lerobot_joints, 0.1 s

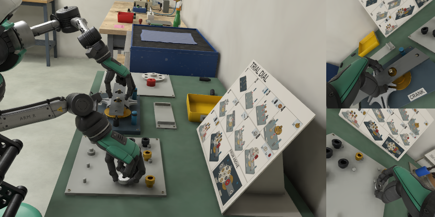R joints 98 80 -76 106 71 -65 34, 578 -383 17, 0 1 -100, 100 -9 0, 21, tips 15 29 124, 24 65 125, 7 65 125, -10 43 56, -22 41 51. L joints 127 36 -98 112 71 -77 77, 548 43 65, 0 -1 -100, -100 3 0, 40, tips 16 -19 124, 25 -74 126, 7 -74 125, -10 -43 56, -22 -42 51. Torso joints 133. Base. Camera 576 -1062 505, 11 91 -40, 99 -8 9
{"right_j1.pos": 98.2, "right_j2.pos": 80.5, "right_j3.pos": -75.9, "right_j4.pos": 106.2, "right_j5.pos": 71.2, "right_j6.pos": -64.8, "right_j7.pos": 34.5, "right_grip.pos": 22, "right_thumb_x.pos": 15.1, "right_thumb_y.pos": 28.6, "right_thumb_z.pos": 124.2, "right_index_x.pos": 23.9, "right_index_y.pos": 65.5, "right_index_z.pos": 125.2, "right_middle_x.pos": 6.6, "right_middle_y.pos": 64.5, "right_middle_z.pos": 125.1, "right_ring_x.pos": -10.0, "right_ring_y.pos": 42.6, "right_ring_z.pos": 55.8, "right_little_x.pos": -21.8, "right_little_y.pos": 41.5, "right_little_z.pos": 50.8, "left_j1.pos": 126.7, "left_j2.pos": 36.4, "left_j3.pos": -98.1, "left_j4.pos": 112.0, "left_j5.pos": 71.2, "left_j6.pos": -77.5, "left_j7.pos": 77.2, "left_grip.pos": 42, "left_thumb_x.pos": 16.0, "left_thumb_y.pos": -19.2, "left_thumb_z.pos": 124.4, "left_index_x.pos": 24.5, "left_index_y.pos": -74.4, "left_index_z.pos": 125.6, "left_middle_x.pos": 6.5, "left_middle_y.pos": -74.3, "left_middle_z.pos": 124.9, "left_ring_x.pos": -10.0, "left_ring_y.pos": -43.3, "left_ring_z.pos": 55.6, "left_little_x.pos": -21.8, "left_little_y.pos": -41.7, "left_little_z.pos": 50.7, "t1.pos": 133.4, "forward.pos": 0.0, "left.pos": 0.0, "turn_left.pos": 0.0}

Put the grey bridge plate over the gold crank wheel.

{"right_j1.pos": 98.3, "right_j2.pos": 80.5, "right_j3.pos": -75.9, "right_j4.pos": 106.2, "right_j5.pos": 71.2, "right_j6.pos": -64.9, "right_j7.pos": 34.4, "right_grip.pos": 7, "right_thumb_x.pos": 18.0, "right_thumb_y.pos": 50.7, "right_thumb_z.pos": 116.8, "right_index_x.pos": 21.9, "right_index_y.pos": 52.6, "right_index_z.pos": 121.2, "right_middle_x.pos": 6.0, "right_middle_y.pos": 55.3, "right_middle_z.pos": 121.3, "right_ring_x.pos": -10.5, "right_ring_y.pos": 42.1, "right_ring_z.pos": 56.3, "right_little_x.pos": -21.4, "right_little_y.pos": 41.5, "right_little_z.pos": 50.8, "left_j1.pos": 125.8, "left_j2.pos": 36.5, "left_j3.pos": -98.6, "left_j4.pos": 112.4, "left_j5.pos": 70.0, "left_j6.pos": -77.1, "left_j7.pos": 78.1, "left_grip.pos": 26, "left_thumb_x.pos": 18.5, "left_thumb_y.pos": -44.7, "left_thumb_z.pos": 117.9, "left_index_x.pos": 22.6, "left_index_y.pos": -60.7, "left_index_z.pos": 123.0, "left_middle_x.pos": 5.8, "left_middle_y.pos": -62.6, "left_middle_z.pos": 121.4, "left_ring_x.pos": -10.1, "left_ring_y.pos": -43.5, "left_ring_z.pos": 55.4, "left_little_x.pos": -21.4, "left_little_y.pos": -41.7, "left_little_z.pos": 50.6, "t1.pos": 133.4, "forward.pos": 0.1, "left.pos": 0.2, "turn_left.pos": 0.0}
